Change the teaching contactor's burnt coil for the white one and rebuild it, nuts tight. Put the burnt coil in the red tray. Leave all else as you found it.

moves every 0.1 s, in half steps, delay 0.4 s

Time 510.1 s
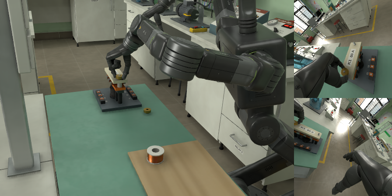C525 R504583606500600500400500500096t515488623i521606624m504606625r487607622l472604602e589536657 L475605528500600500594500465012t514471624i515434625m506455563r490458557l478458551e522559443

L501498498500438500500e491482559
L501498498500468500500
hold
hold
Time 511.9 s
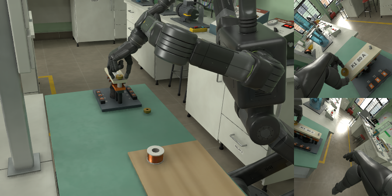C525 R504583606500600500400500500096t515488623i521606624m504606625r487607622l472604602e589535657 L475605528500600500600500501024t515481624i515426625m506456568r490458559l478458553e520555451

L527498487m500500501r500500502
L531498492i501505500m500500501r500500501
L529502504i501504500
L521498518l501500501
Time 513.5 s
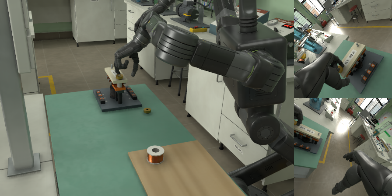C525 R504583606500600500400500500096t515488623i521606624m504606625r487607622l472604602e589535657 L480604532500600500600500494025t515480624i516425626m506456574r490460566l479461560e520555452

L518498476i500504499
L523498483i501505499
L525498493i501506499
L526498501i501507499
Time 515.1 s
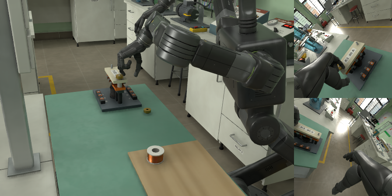C525 R504583607500600500400500500096t515488623i521606624m504606625r487607622l472604602e590535657 L483604532500600500600500493020t515480624i517434625m506456574r490460566l479461560e521554451

L497500463i497495500
L506498468i498500500
L516496479i500504499
L522498484i501505499
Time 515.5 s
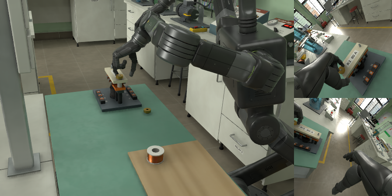C525 R504583607500600500400500500096t515488623i521606624m504606625r487607622l472604602e589535657 L478604529500600500600500493027t515480624i515421626m506456574r490460566l479461560e521555449

L523498491i501505500
L525498498i501506500
L526498510i502507500
L523498520i502506500
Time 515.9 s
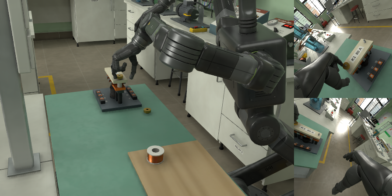C525 R504583606500600500400500500096t515488623i521606624m504606625r487607622l472604602e589535657 L480604524500600500600500494027t515481624i514421625m506456574r490460566l479461560e523555445

L515498526
L508496533
L497498534i502501500
L486500528i501497500e493492523
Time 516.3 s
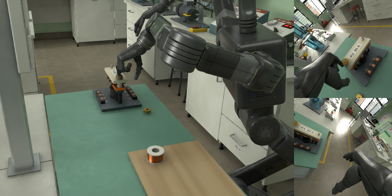C525 R504583606500600500400500500096t515488623i521606624m504606625r487607622l472604602e590535657 L484604524500600500600500495026t515481624i514424625m506456574r490460566l479461560e524555444

L480500517i500495500e493498520
L476498506i500493501e495500512
L478498494i499493501e497506500
L479496487i499492501e500506494
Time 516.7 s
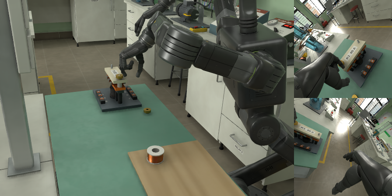C525 R504583606500600500400500500096t515488623i521606624m504606625r487607622l472604602e590535657 L485604530500600500600500494021t515481624i516432625m506456574r490460566l479461560e522554449

L486498488i498492501e500506494
L494498489e501500496
Li497496500
Li498499500
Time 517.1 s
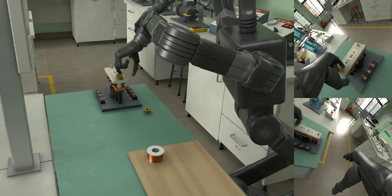C525 R504583607500600500400500500096t515488623i521606624m504606625r487607622l472604602e590535657 L481604532500600500600500493023t515480624i517429625m506456574r490460566l479461560e521553451

Li499502499
L501498493i500504499
L497498482i500505499
L500498473i500506500
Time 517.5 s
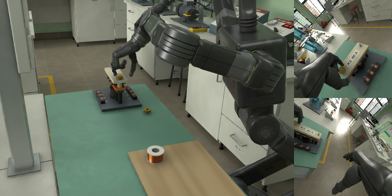C525 R504583606500600500400500500096t515488623i521606624m504606625r487607622l472604602e589535657 L479604530500600500600500494027t515480624i514420626m506456574r490460566l479461560e521554450

L505498470i500506500
L511498472i500508500
L518498476i500509500
L525496487
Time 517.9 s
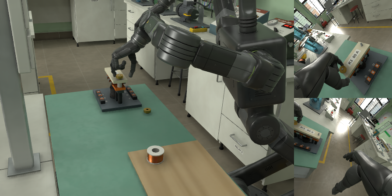C525 R504583606500600500400500500096t515488623i521606624m504606625r487607622l472604602e589535657 L478604529500600500600500493027t515481624i514421625m506456574r490460566l479461560e521554449

L525496495i501506499
L524498505
L521498513
L517498520i501500500
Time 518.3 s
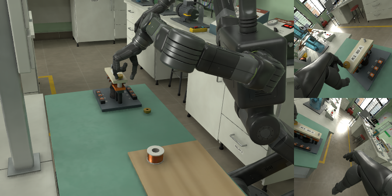C525 R504583606500600500400500500096t515488623i521606624m504606625r487607622l472604602e590535657 L481604523500600500600500494025t515481624i514425626m506457574r490460566l479461560e524555444

L510498525
L502498528i501498501
L493498526i501496501e492492527
L484500518i500494501
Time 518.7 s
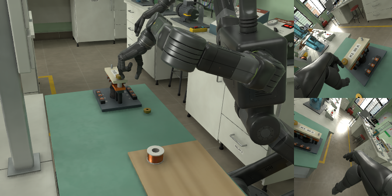C525 R504583606500600500400500500096t515488623i521606624m504606625r487607622l472604602e590535657 L485604525500600500600500494023t515481624i515430625m506457574r490460566l479461560e524554444

L478500510i500493501
L475498502i499492501
L474498490i499490501
L476498479i498489501
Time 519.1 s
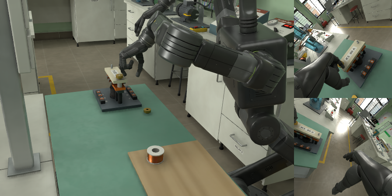C525 R504583606500600500400500500096t515488623i521606624m504606625r487607622l472604602e589535657 L485604530500600500600500494021t515480624i516432625m506456574r490460566l479461560e522553449

L481498470i497489501
L489500464
L500500466i497499500
L511498475i499503500
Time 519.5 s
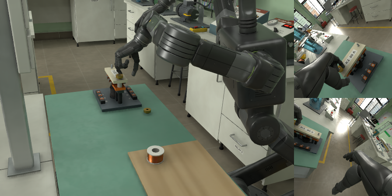C525 R504583607500600500400500500096t515488623i521606624m504606625r487607622l472604602e590535657 L481604532500600500600500493022t515480624i517430625m506456574r490460566l479461560e521554451

L517496480i501506499
L522496487
L524498494i501505499
L524498505i501505500
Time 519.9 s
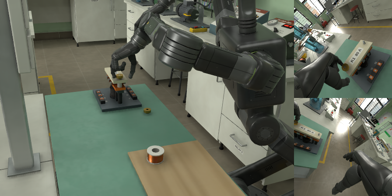C525 R504583606500600500400500500096t515488623i521606624m504606625r487607622l472604602e589535657 L479604525500600500600500494028t515480624i514419626m506456574r490460566l479461560e522555446

L522496514i501505500
L517496520e497486519
L512498529
L504498535
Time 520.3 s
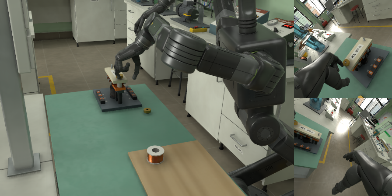C525 R504583606500600500400500500096t515488623i521606624m504606625r487607622l472604602e590536657 L483604523500600500600500494025t515481624i515424625m506456574r490460566l479461560e524555443

L492498530i502498501
L483500520i501496501
L478500510
L476498500i500492501
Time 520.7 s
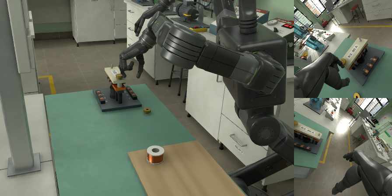C525 R504583606500600500400500500096t515488623i521606624m504606625r487607622l472604602e589536657 L486603527500600500600500494022t515481624i515430625m506457574r490460566l479461560e523553446

L474498490i499490501
L476498482i498489501
L481498473i498490501
L489500464i498492501
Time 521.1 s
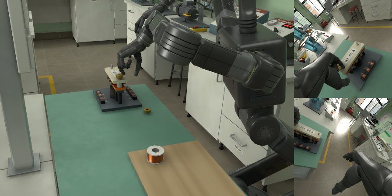C525 R504583607500600500400500500096t515488623i521606624m504606625r487607622l472604602e590536657 L483603532500600500600500493021t515480624i517433625m506456574r490460566l479461560e521553451

L502500464i497498500
L511498472i498502499
L517496480i499505499
L522496490i500505499
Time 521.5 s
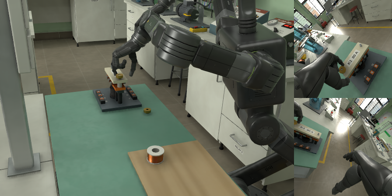C525 R504583607500600500400500500096t515488623i521606624m504606625r487607622l472604602e589535657 L479603529500600500600500493027t515480624i516420626m506456574r490460566l479461560e521554450

L525498495i501505500
L526498504
L524498513i502506500e499490510
L517498520e496490517
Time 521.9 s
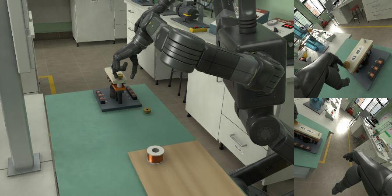C525 R504583606500600500400500500096t515488623i521606624m504606625r487607622l472604602e590536657 L481603523500600500600500494027t515481624i514421625m506456574r490460566l479461560e524555444

L510498528e493488526
L501498533i502502500e489494531
L491498529
L484500521i501496501
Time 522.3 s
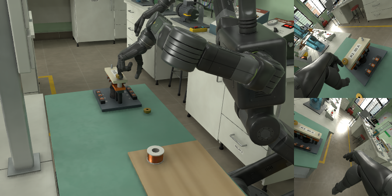C525 R504583606500600500400500500096t515488623i521606624m504606625r487607622l472604602e589536657 L485603524500600500600500495025t515481624i514425625m506457574r490460566l479461560e524554444

L480500511i500494501
L476498500i499492501
L474498490i499490501
L477498480i498489501
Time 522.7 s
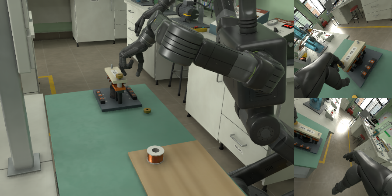C525 R504583606500600500400500500096t515488623i521606624m504606625r487607622l472604602e589536657 L485603530500600500600500494021t515481624i516432624m506456574r490460566l479461560e522552449

L482498471i497490501
L489498464i497492501
L500500466i497499500
L511498472i499502500
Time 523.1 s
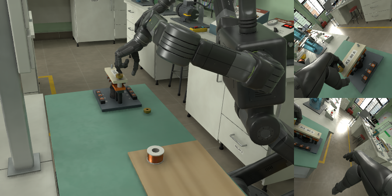C525 R504583607500600500400500500096t515488623i521606624m504606625r487607622l472604602e590535657 L481603532500600500600500493022t515480624i517430625m506456574r490460566l479461560e521553451

L517496480i500505499
L516496488i501506499
L509498492
Li501505500
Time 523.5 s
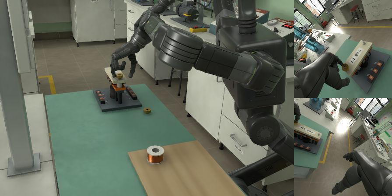C525 R504583606500600500400500500096t515488623i521606624m504606625r487607622l472604602e589535657 L479603525500600500600500494028t515481624i514419626m506456574r490460566l479461560e523555447

hold
L503498500i501505500
L504498501
L513498503i501505500
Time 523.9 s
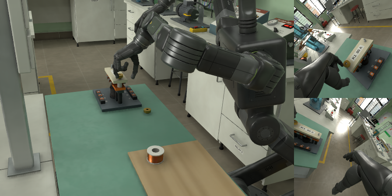C525 R504583606500600500400500500096t515488623i521606624m504606625r487607622l472604602e590536657 L481603523500600500600500494026t515481624i514423625m506456574r490460566l479461560e524555444

L522498506
L525498511
L521498518
L515498526e496486520
L505498531i502501500e493488526
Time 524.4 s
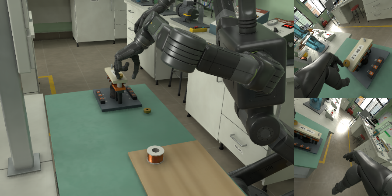C525 R504583606500600500400500500096t515488623i521606624m504606625r487607622l472604602e590536657 L482603523500600500600500494025t515481624i515425626m506456574r490460566l479461560e524555444

L496498529i501498500
L489500522i501495500
L481498513i500494500
L478498504i500494500
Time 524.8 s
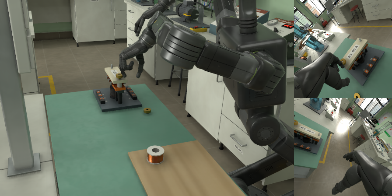C525 R504583606500600500400500500096t515488623i521606624m504606625r487607622l472604602e589536657 L486603528500600500600500494022t515481624i515431625m506457574r490460566l479461560e523552448

L477498496i499492501
L478498486i498491501
L478498476i498492501
L484498470i497493501
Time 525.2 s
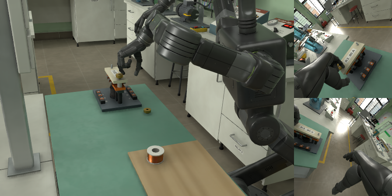C525 R504583607500600500400500500096t515488623i521606624m504606625r487607622l472604602e590536657 L483603532500600500600500493022t515480624i517431624m506456574r490460566l479461560e521553451

L498498466
L509498468i498501500
L517496475i500504500
L520496483i501506499
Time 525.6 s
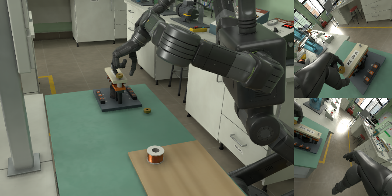C525 R504583607500600500400500500096t515488623i521606624m504606625r487607622l472604602e589536657 L479603530500600500600500493026t515480624i516422626m506456574r490460566l479461560e521554450

L525498487
L528498492i501506499
L527498505i501504500
L523498520i501503500
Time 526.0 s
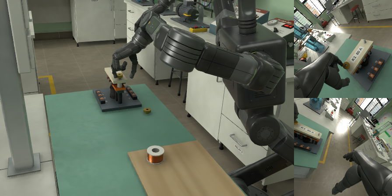C525 R504583606500600500400500500096t515488623i521606624m504606625r487607622l472604602e590536657 L481603524500600500600500494027t515481624i514421626m506456574r490460566l479461560e524555444

L512498529e492486527
L502498531i500500501
L492500527i500498501
L487502521i500496501
